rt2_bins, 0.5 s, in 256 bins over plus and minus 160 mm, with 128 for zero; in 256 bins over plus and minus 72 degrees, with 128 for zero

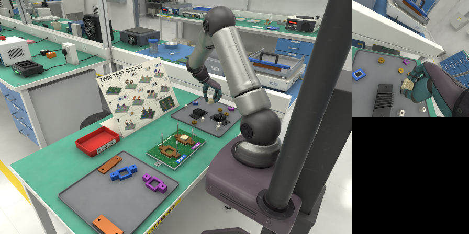R 438 -374 106, 1 0 -100, -54 -84 0, 26, tips 15 26 124, 21 67 126, 4 67 126, -12 60 122, -28 62 109. Base. Camera -96 616 680, 52 -67 -53, -79 -62 1

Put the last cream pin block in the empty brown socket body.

0 121 215 147 127 128 144 226 127 125 129 128 130 129 128 129 128 128 128 128 128 128 128 128 128 128
